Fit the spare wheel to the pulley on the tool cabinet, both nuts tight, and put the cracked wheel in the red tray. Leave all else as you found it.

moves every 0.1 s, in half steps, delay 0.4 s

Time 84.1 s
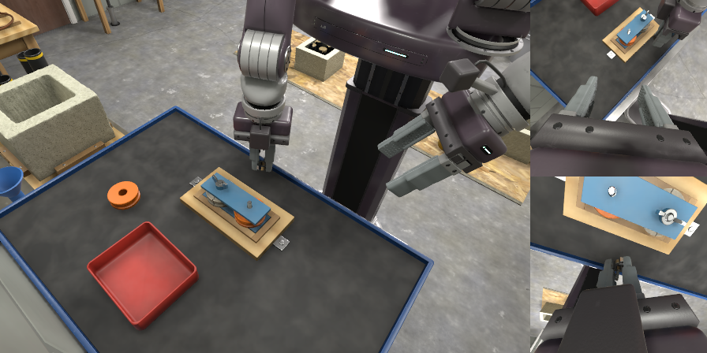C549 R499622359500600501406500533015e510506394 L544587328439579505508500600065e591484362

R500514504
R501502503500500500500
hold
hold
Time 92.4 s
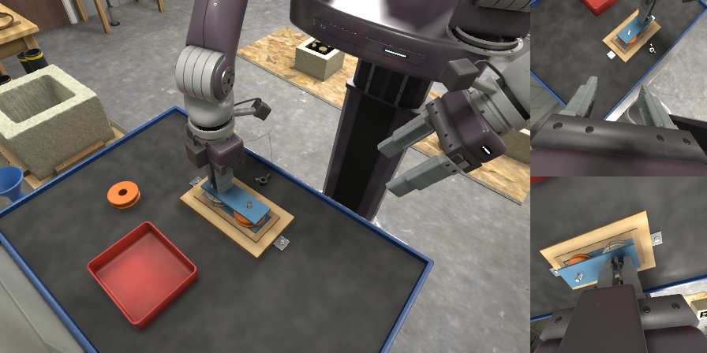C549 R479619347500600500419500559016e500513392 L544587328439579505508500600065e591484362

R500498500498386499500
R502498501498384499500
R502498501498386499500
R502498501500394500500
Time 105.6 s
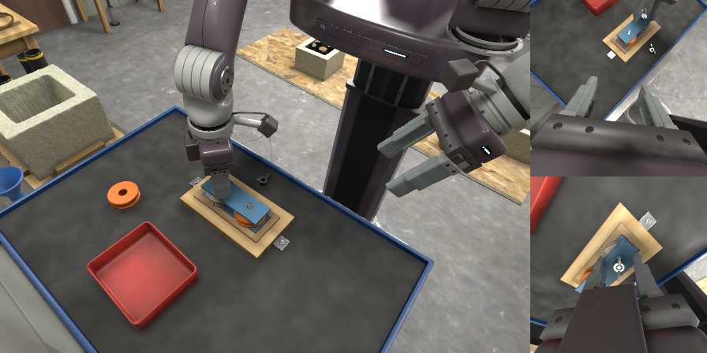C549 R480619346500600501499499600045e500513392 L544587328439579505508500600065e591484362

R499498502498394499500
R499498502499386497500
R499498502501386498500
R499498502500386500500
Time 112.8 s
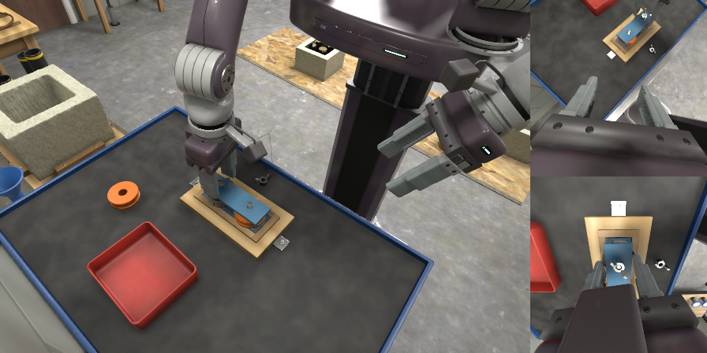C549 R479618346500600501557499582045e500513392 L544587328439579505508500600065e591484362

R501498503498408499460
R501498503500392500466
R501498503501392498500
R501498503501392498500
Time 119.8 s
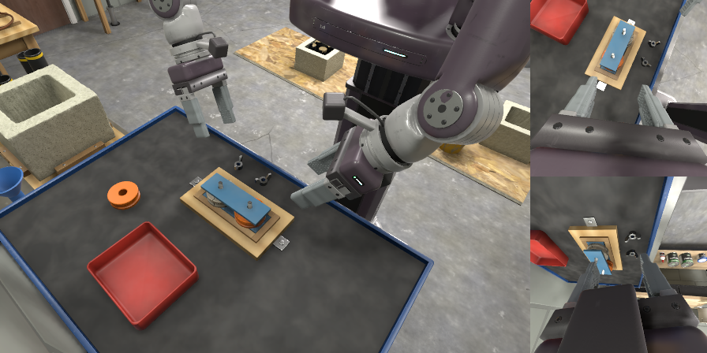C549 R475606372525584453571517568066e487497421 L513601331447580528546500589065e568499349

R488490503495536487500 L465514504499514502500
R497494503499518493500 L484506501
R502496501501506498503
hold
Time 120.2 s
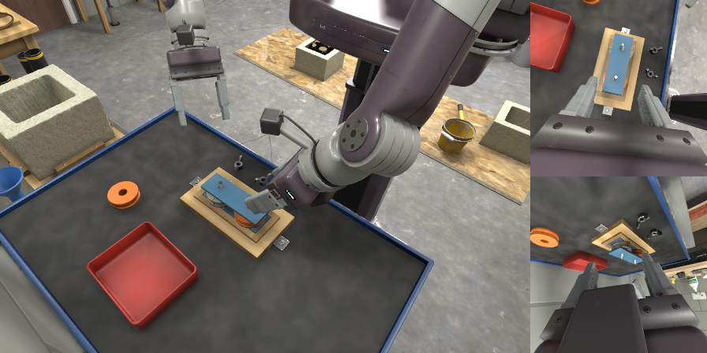C549 R470603373512577438597503523071e487496427 L499607333453580537561500579065e557510346

hold
hold
hold
hold
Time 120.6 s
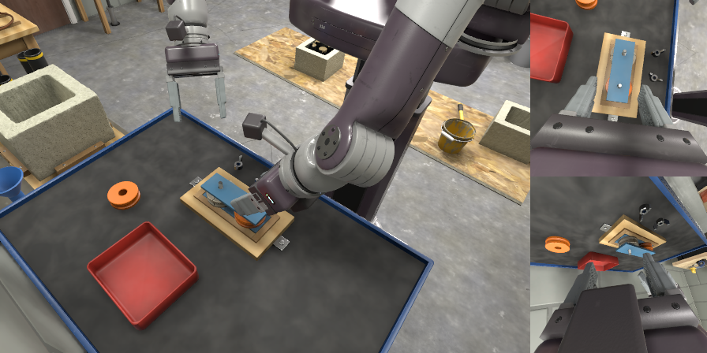C549 R469602373509577437599500514074e488495428 L496608333453580538563500577065e556512346

hold
R504498500 L503498499
hold
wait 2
Re505508504 L492508512
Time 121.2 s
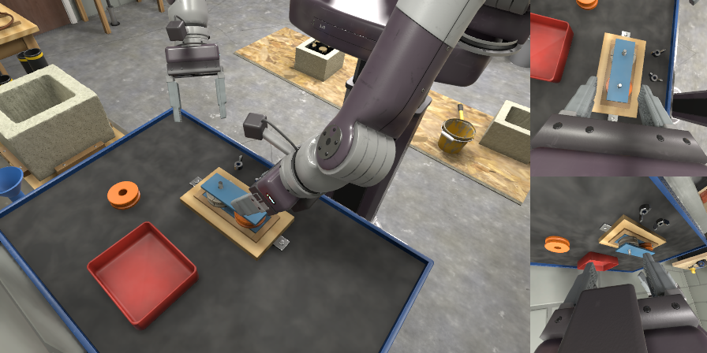C549 R469602373509577437599500514074e488495427 L496608333453580538563500577065e556512346

L480522524
L471532535
L465536539
L470538532
L479532521500498500500
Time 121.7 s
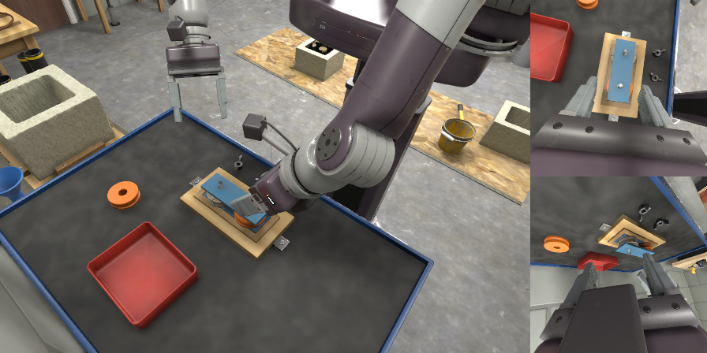C549 R470603373509577437599500514074e489496428 L495610334453580538563500577065e554514347

L486526516
L491524511
L495512506
hold
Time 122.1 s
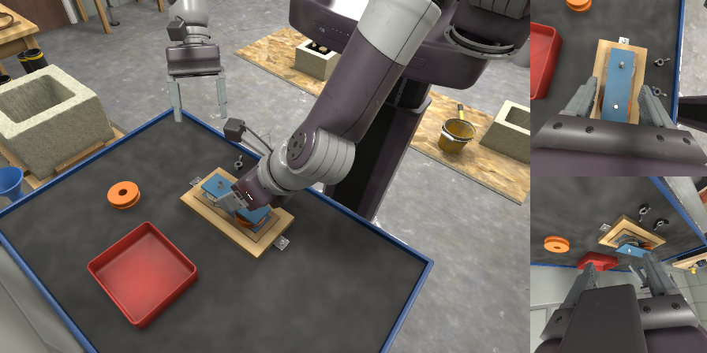C549 R469602373509577437599500514074e489496428 L488618341454580538563500577065e549520349

L504498502
L504498502500500500460
L502498501500500500460
L502498501500500500460
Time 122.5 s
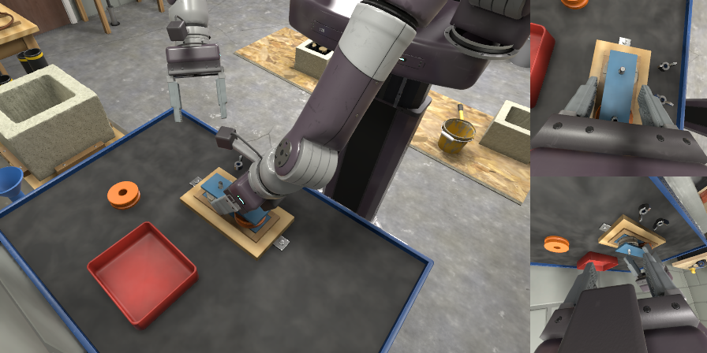C549 R469602373509577437599500514074e489496428 L486622343453580538563500578065e547523350

L502498501500500500490
L502498501500500500490
L502498501500500500490
hold
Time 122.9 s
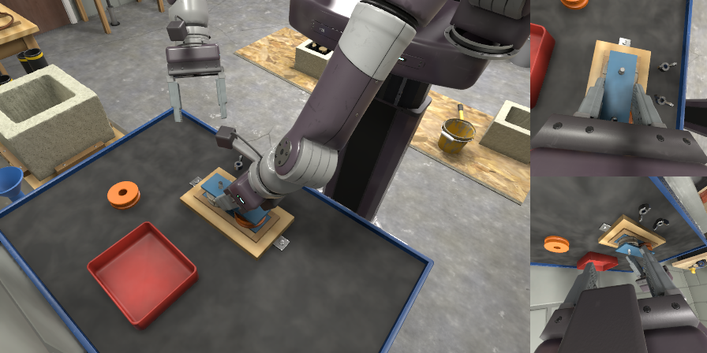C549 R469602373509577437599500514074e489496428 L486622343453580538563500578043e547523350

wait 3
L502496501
L502492501
L502486501
L504484502
L504484502
L504484502
L502484501
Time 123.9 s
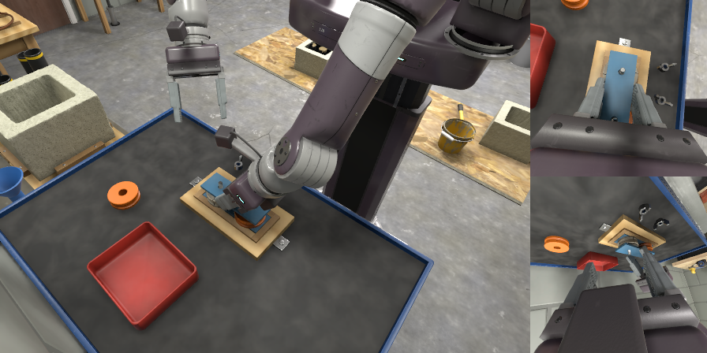C549 R469602373509577437599500514074e489496428 L486621343454580538563500578043e547522350

L502486501
L502486501
L503486499
L504490500
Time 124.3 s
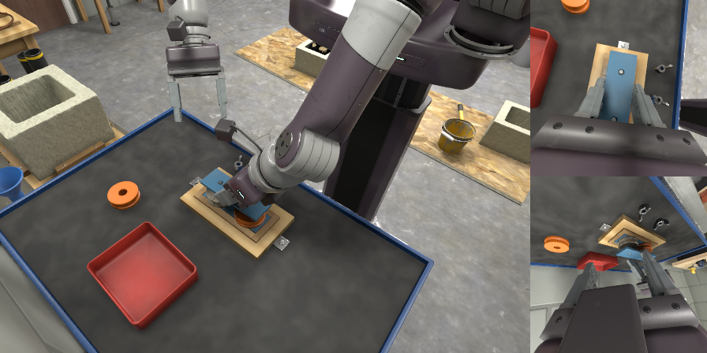C549 R469602373509577437599500514074e489496428 L486618343453580538563500578043e548520351

L504494502
hold
hold
L505478498
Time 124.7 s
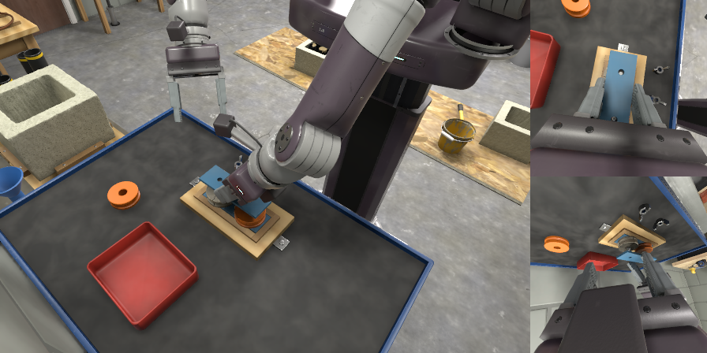C549 R469602373509577437599500514074e489496428 L486616343454580538563500578043e548518351

L517462492500496500500
L547468473500490500500
L579482457500484500500
L597490447500480500500
R503500497 L601492443500478500500
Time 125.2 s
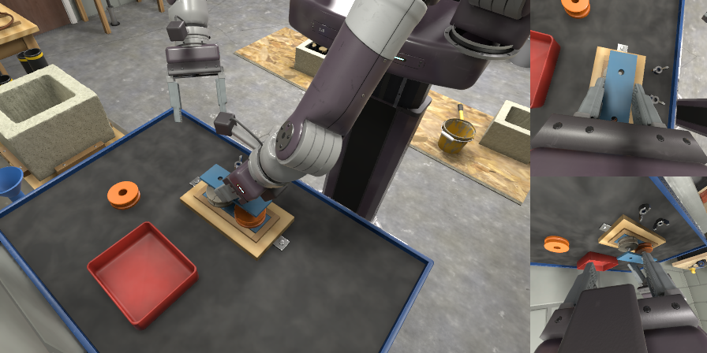C549 R469602373509577437599500514074e489496428 L486614343453580537562500578043e550515351

R508504488500498500500 L601492443500476500500
R513508475500494500500 L598492444500478500500
R518514460500492500500 L595494446501480498500
R521520448502490501500 L585496453501480498500
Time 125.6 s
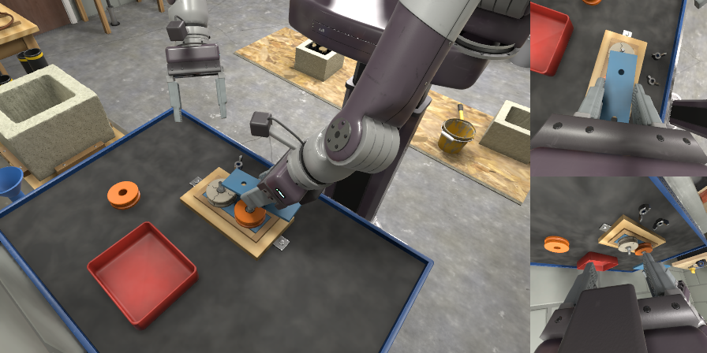C549 R470602373509577437599500514074e489496428 L503610333448580531552500586043e562508347

R524522443502490501500 L567494464498484499500
R525520445499490502500 L545496479498490499500
R518514460499492502500 L523496488
R511508476500496500500 L507498499
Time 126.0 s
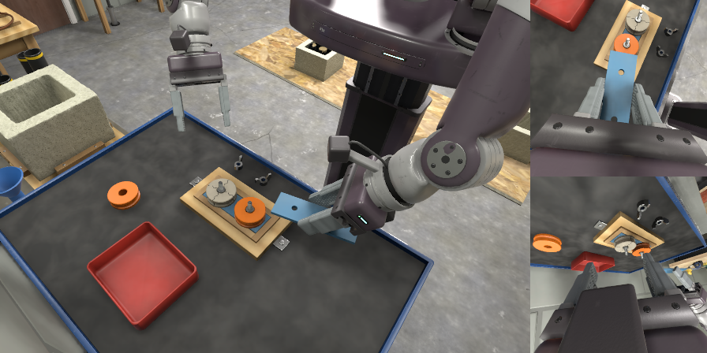C549 R472605366513577438598499519074e489500421 L524609321444580522537500593043e576505342

R505504489
hold
hold
hold
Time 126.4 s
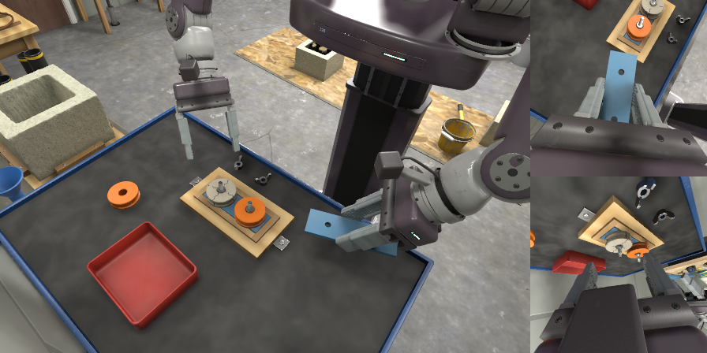C549 R477609355516578439597500526074e490504414 L532608316443580518530501595043e579504342

hold
R502498501
R503504497498498499500
R505516489496498500500
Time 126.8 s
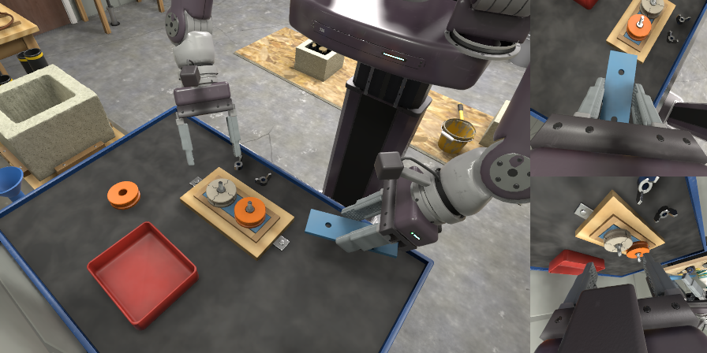C549 R477610354516578439597500526074e490504414 L532608316443580518531501595043e579504342

R509530480496500500500
R511538470494500499500
R511540470494500499500
R508534477
R507528485496500498500
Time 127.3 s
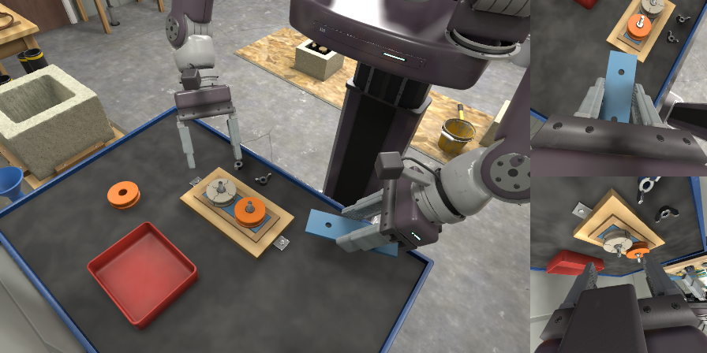C549 R478612352517577438596500527074e489508412 L532608316443580518531501595043e579504342

R506524492
R504518495
R501506498
hold
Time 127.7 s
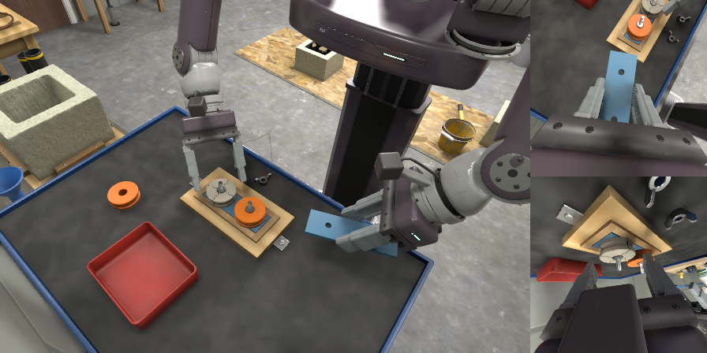C549 R480621345518575436596500527074e489517407 L531608316443580518531501595043e579504342

hold
R501498503500500500460
R501498503500500500460
R501498503500500500460
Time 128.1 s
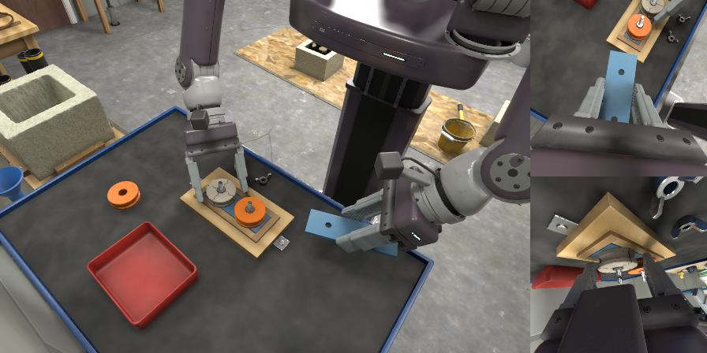C549 R480624344518574435596500527074e489520406 L531608316443580518531501595043e579504342

R501498503500500500490
R501498503500500500490
R501498503499500502490
hold
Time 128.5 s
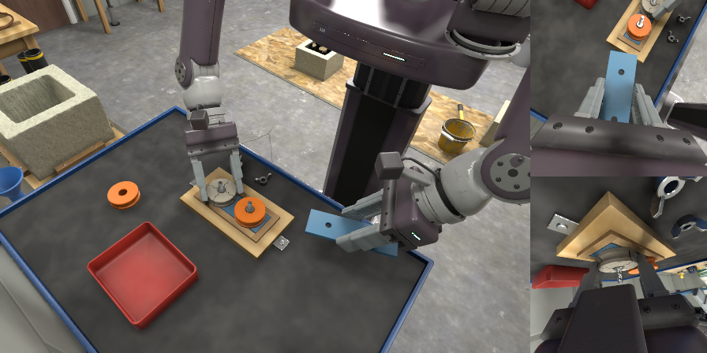C549 R480624344518574435596500527056e489520406 L532608316443580518531501595043e579504342

R501498503500500500500
hold
hold
hold
hold
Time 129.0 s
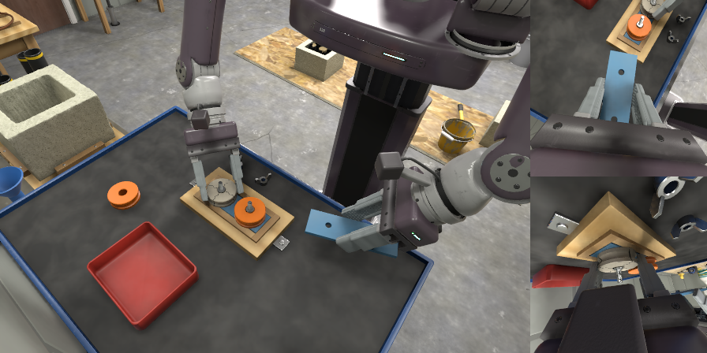C549 R480624344518574435596500527056e489520406 L532608316443580518531501595043e579504342

hold
R499498502
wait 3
R501484503
R501470503
R501462503
R501456503
R498450499
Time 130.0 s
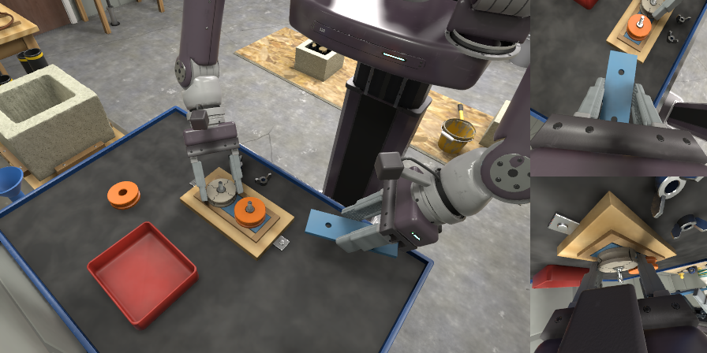C549 R480623344518574435596500527056e489519407 L531608316443580518531501595043e579504342

R493450492500502500500
R474468466500508500500
R454490437500514500500
R443504423500518500500
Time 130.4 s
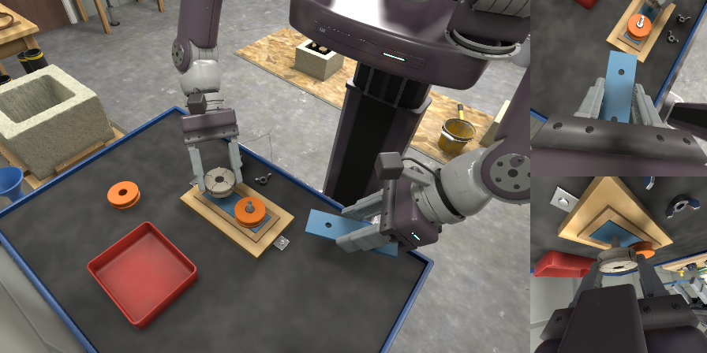C549 R480614344518574435596500527056e491511409 L532608316443580518531501595043e579504342

R436506418500520500500
R437506416499522502500
R439506417497522501500
R442504425497520501500
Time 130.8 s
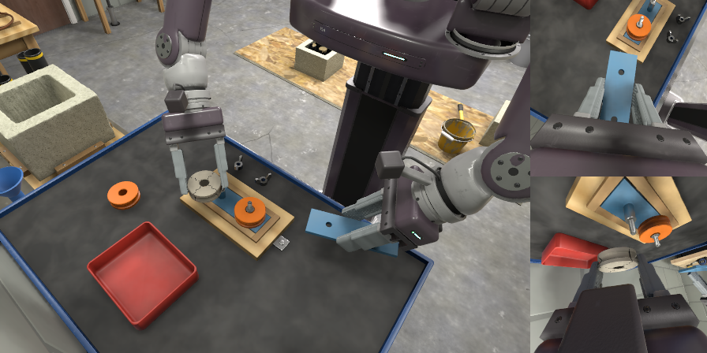C549 R471611332512574434598499518056e489513404 L532608316443580518530501595043e579504342

R447504434499518502500
R460502449499514502500
R474502466497508501500
R487500485497504501500
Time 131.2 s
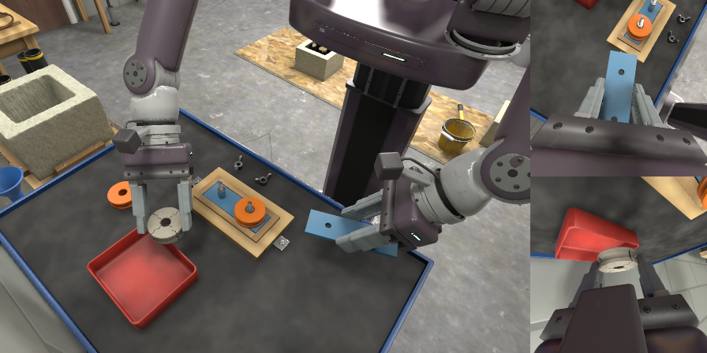C549 R457612314503574433600499503056e486523395 L532608316443580518531501595043e579504342

hold
hold
hold
hold
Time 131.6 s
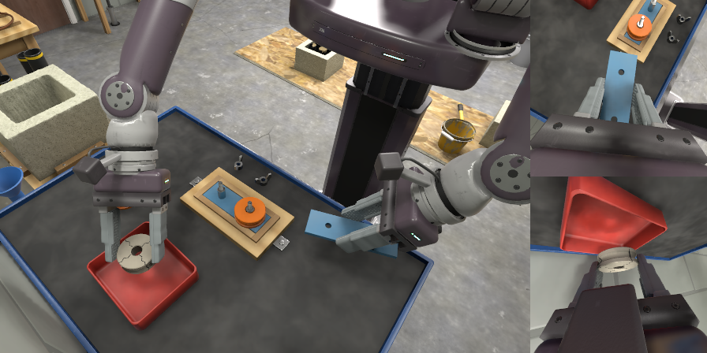C549 R451613305498574433600500496056e484530391 L531608316443580518531501595043e579504342

hold
hold
R502498505
hold
hold
